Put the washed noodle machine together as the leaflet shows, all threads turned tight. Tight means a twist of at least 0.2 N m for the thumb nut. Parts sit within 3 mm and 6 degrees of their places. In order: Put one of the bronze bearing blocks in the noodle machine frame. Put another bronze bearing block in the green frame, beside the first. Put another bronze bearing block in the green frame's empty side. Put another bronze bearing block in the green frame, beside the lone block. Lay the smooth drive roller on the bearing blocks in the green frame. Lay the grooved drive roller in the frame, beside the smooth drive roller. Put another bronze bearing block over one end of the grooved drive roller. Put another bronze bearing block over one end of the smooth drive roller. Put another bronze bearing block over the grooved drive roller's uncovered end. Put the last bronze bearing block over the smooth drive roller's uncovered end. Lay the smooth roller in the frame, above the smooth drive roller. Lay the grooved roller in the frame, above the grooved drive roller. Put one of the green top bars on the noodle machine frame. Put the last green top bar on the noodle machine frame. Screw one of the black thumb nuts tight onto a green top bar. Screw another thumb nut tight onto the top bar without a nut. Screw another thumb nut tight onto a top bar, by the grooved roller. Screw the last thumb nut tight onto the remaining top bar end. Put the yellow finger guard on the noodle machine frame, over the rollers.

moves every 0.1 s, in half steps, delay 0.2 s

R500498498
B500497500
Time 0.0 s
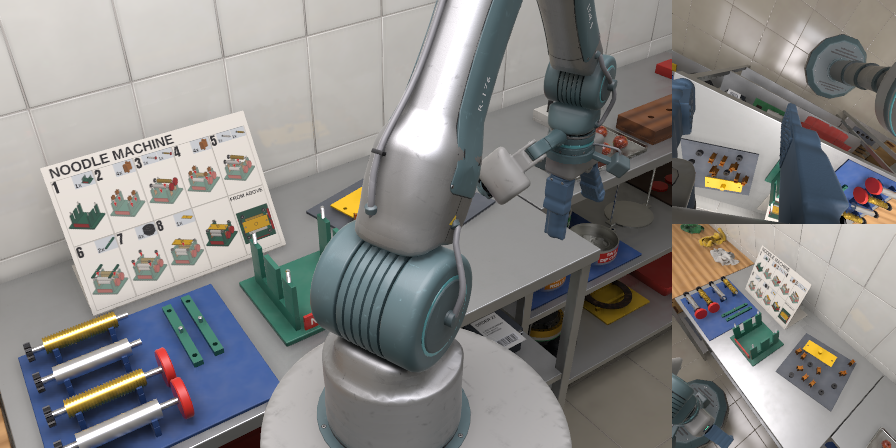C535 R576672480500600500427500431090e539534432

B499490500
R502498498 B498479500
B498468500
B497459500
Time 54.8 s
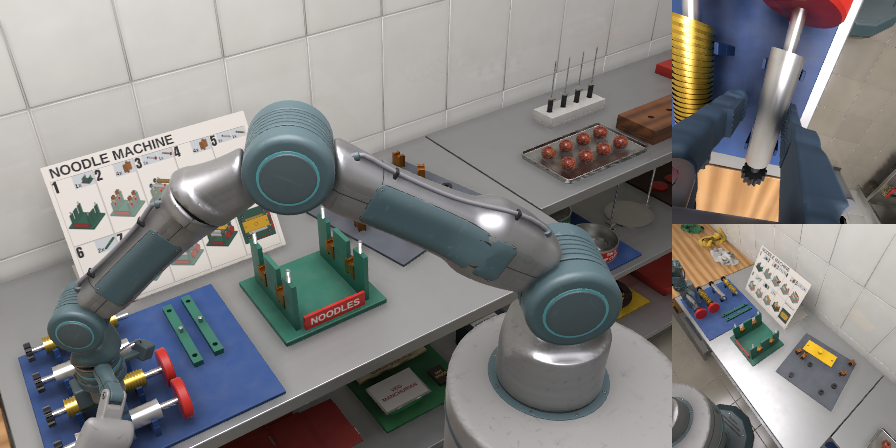C535 R405729434500600500551500414043e482606436

hold
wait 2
R502472502
R507444505
R525414524
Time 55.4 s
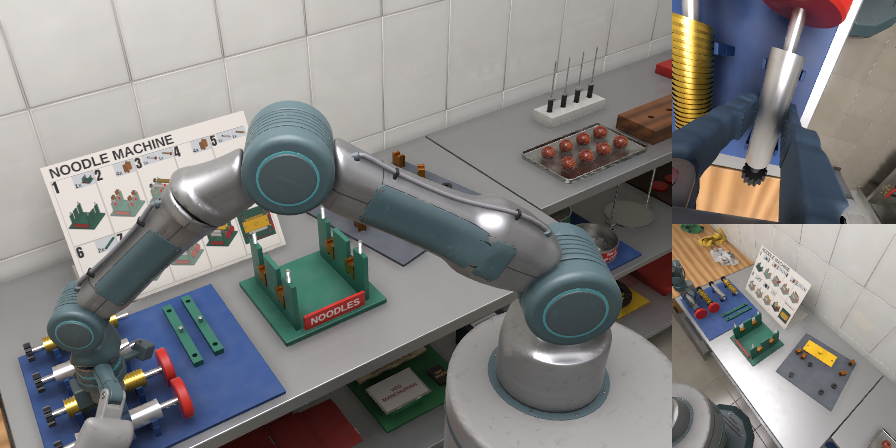C535 R405729434500600500550500414031e481607436

R547400542
R560406557
R568422566502498500500
R571438571
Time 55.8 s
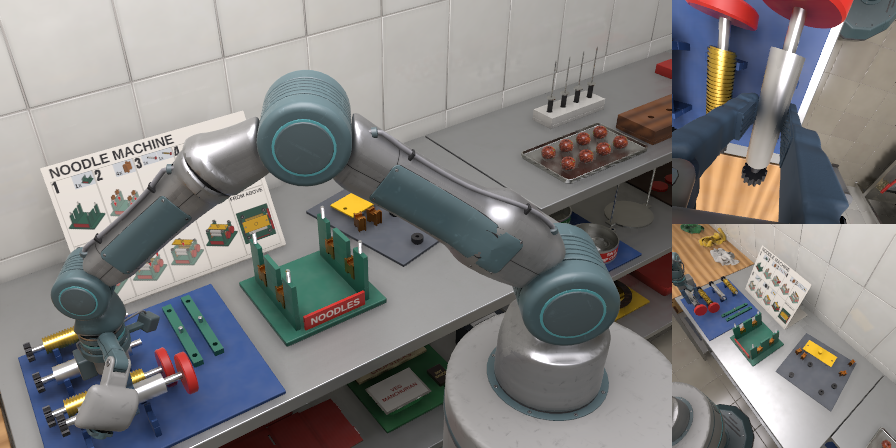C535 R409715438499600499551500414031e489596438

R574442573
R578446574
R578450576
R579454578
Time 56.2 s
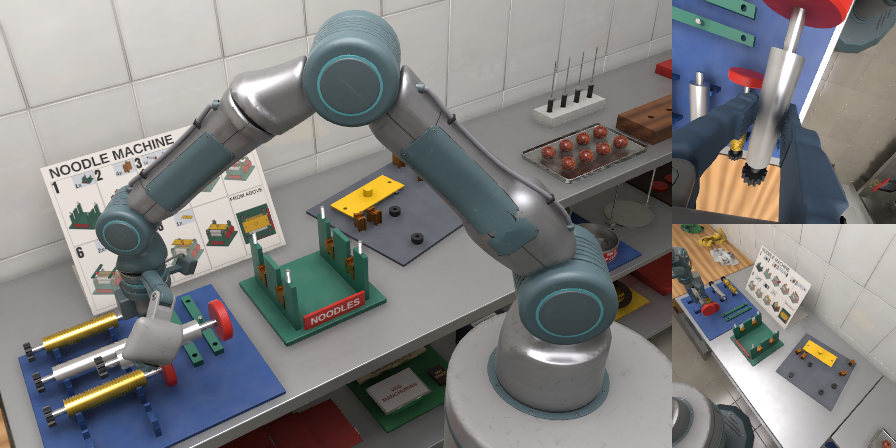C535 R424702453498600499551500414031e503582445

R581458580
R581462580
R581464580
R583470581
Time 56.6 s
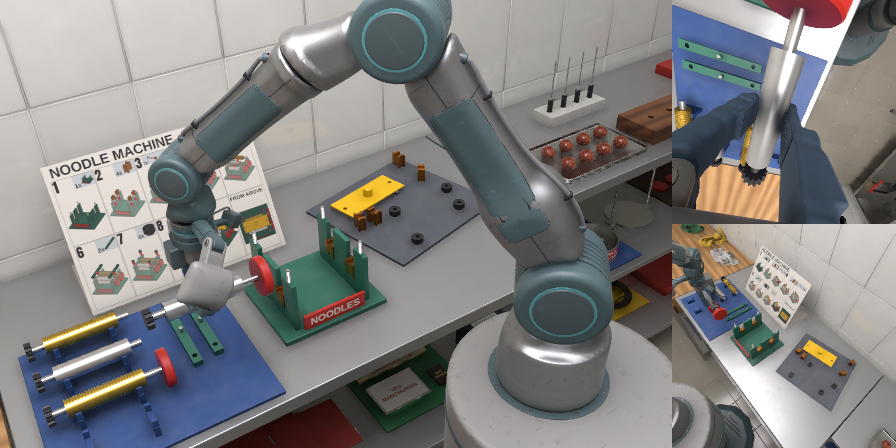C535 R440693470498600499551500414031e517573451

R583476581
R584482583
R584488583
R583502581
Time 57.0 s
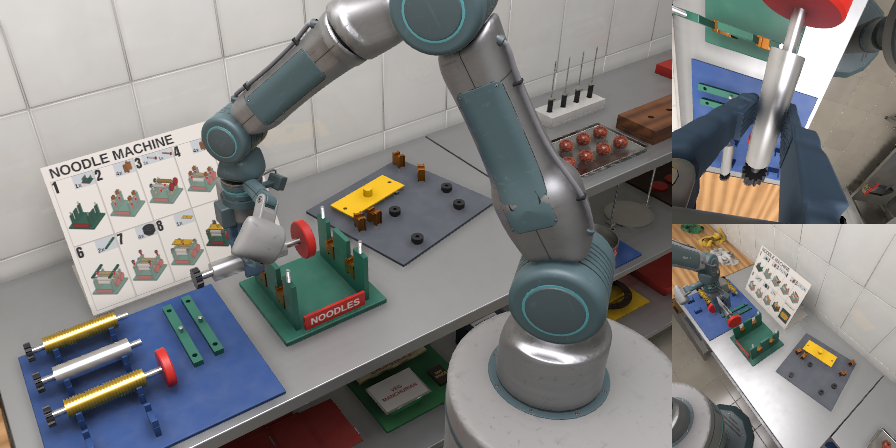C535 R457688487498600499551500414031e529568455

R579516578
R569536568
R556554554
R535560532
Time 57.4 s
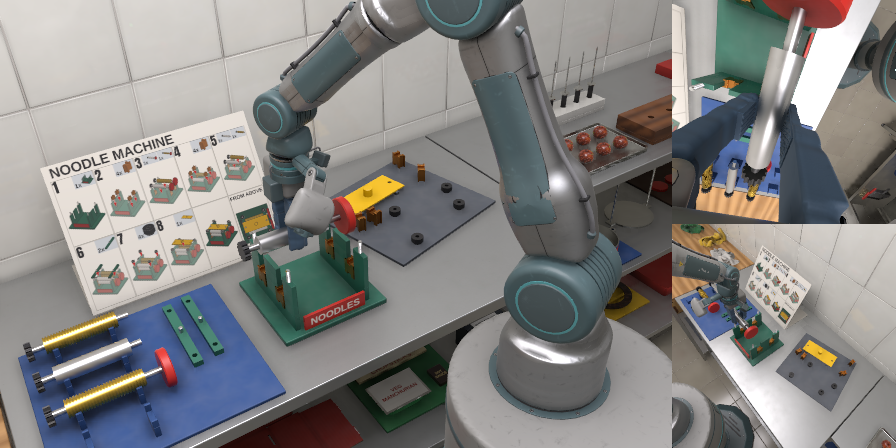C535 R474690504498600499551500414031e536567461

R515554515
R505548503
R502546500
R502540500502498500500
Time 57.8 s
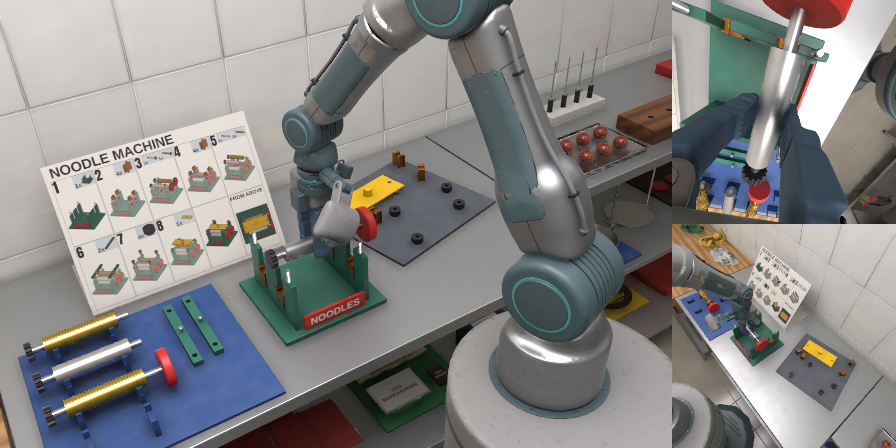C535 R482703512499600499551500414031e533570468

R502532500
R502516500
hold
hold
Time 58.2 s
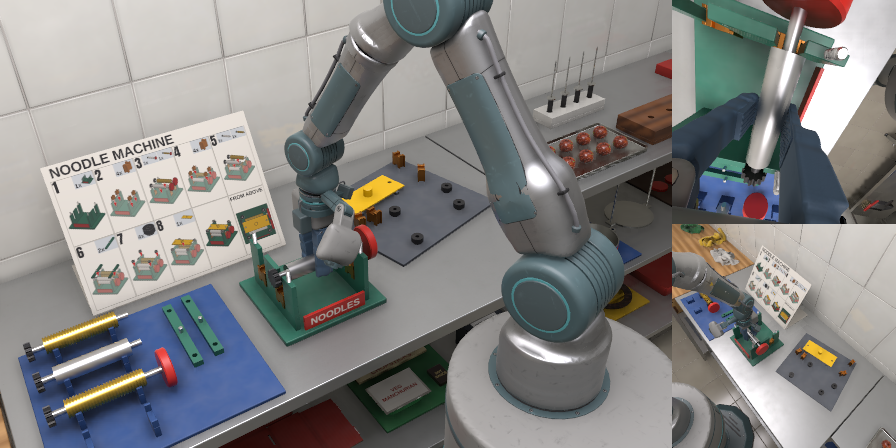C535 R482714512499600499552500415031e528574473

hold
hold
R502492500504500497500
hold
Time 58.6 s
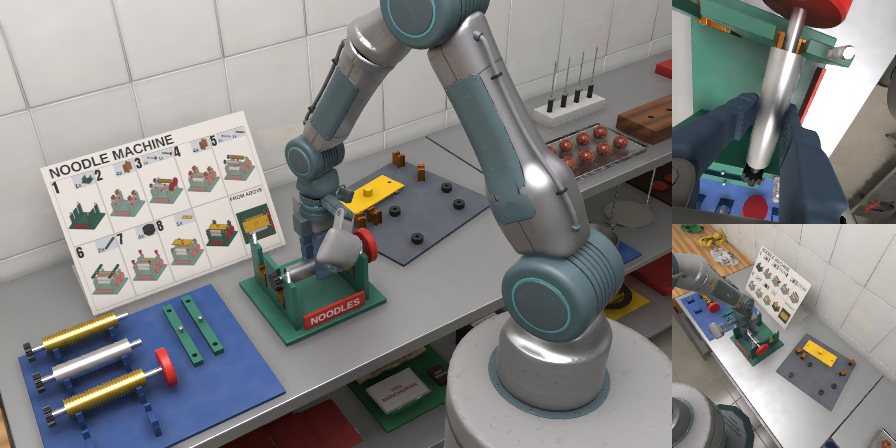C535 R482714512499600499552500415031e527574474

hold
hold
R500500498502502498500
R498506498
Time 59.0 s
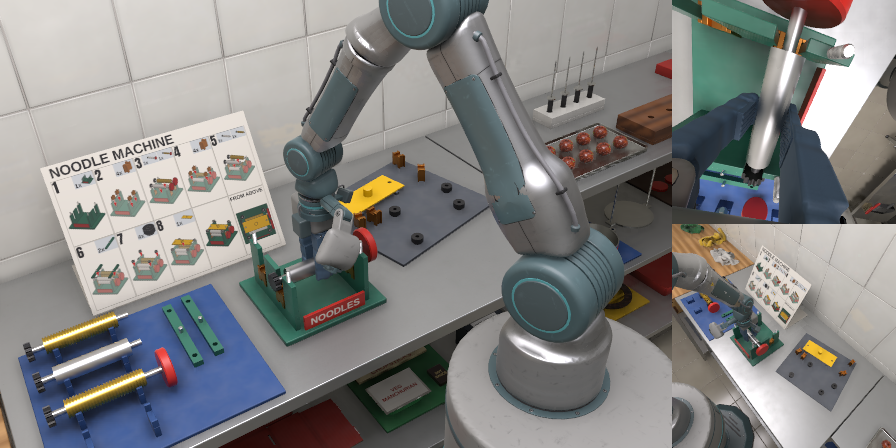C535 R482714512500600500552500415031e527574473

R498506500
R500502500
R504500499
R506498501
